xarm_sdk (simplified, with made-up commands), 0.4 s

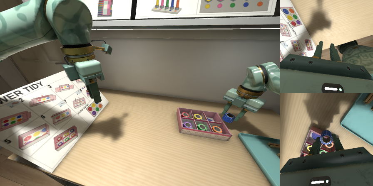R 628 -349 894, 0 0 -100, -74 -67 0, 39. L 440 213 1056, 1 -1 -100, -56 -83 0, 24. Base. Camera 226 18 1236, 82 17 -55, 21 -98 0
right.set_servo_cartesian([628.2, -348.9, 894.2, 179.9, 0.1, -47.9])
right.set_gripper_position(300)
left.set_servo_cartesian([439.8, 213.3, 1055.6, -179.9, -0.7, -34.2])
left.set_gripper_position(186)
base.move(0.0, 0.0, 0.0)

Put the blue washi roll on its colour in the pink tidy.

right.set_servo_cartesian([651.5, -298.1, 891.7, 180.1, 0.0, -47.8])
right.set_gripper_position(0)
left.set_servo_cartesian([439.7, 213.3, 1055.6, -179.9, -0.8, -34.2])
base.move(0.0, 0.1, 0.0)
